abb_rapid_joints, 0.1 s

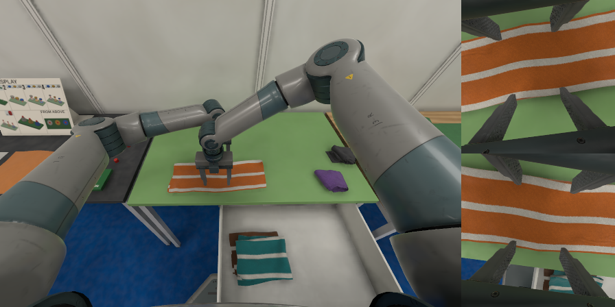R joints 100 1 -125 99 95 -54 92, 521 58 859, 0 0 -100, 1 -100 0, 85. L joints 75 20 -87 85 75 -86 -114, 646 63 859, 1 0 -100, -1 100 0, 85. Torso joints 744. Base. Head 0 48. Camera 136 1 1467, 67 0 -75, 0 -100 0
T_ROB_R: MoveAbsJ [99.9,0.8,-125.2,98.6,95.5,-54.2,92.2], vmax, fine, tool0;
T_ROB_R: g_MoveTo 85.2;
T_ROB_L: MoveAbsJ [74.5,19.7,-87.2,85.1,74.7,-86.1,-113.6], vmax, fine, tool0;
T_ROB_L: g_MoveTo 84.8;
Set_torso [744.0];
Set_base [0.0,0.0,0.0];
Set_head [0.1,48.0];

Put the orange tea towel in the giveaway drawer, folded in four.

T_ROB_R: MoveAbsJ [99.7,0.8,-125.3,98.5,95.3,-54.1,92.2], vmax, fine, tool0;
T_ROB_L: MoveAbsJ [74.4,19.7,-87.3,85.1,74.6,-86.0,-113.6], vmax, fine, tool0;
Set_base [-0.2,-0.2,0.0];
